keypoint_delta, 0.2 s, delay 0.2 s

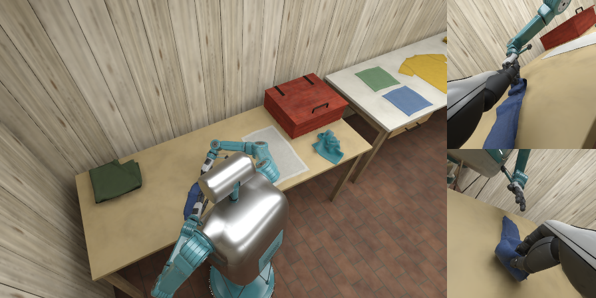R -170 1450 912, -20 93 -30, -51 -36 -78, 2, tips 16 37 125, 21 54 126, 9 54 126. L -165 1449 702, 25 88 41, 2 41 -91, 29, tips 56 -104 74, 27 -144 96, 4 -153 102. Base. Camera 2299, -3 78 62, 100 4 0

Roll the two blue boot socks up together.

R485481477530510546535522551t504542478i497472485m495484492 L493500481508498494520502485t499500500i500500500m500500500 B500500500
